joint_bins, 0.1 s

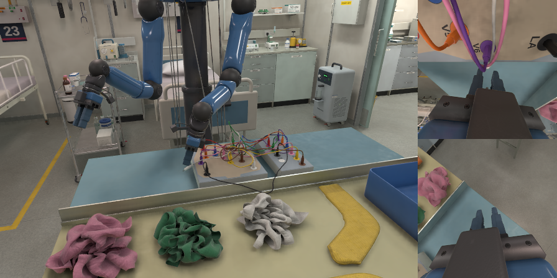R joints 42 3 122 0 -88 0, 432 -531 254, 45 -40 -80, -66 -75 0, 21. L joints -35 26 61 18 -81 110, 476 -145 65, -8 -31 -95, 97 -23 -1, 22. Torso joints 836. Base. Camera 1483 -239 630, -89 17 -42, 20 98 -3

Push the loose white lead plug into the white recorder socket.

128 128 128 128 128 128 57 128 128 123 128 132 127 59 128 128 128 128
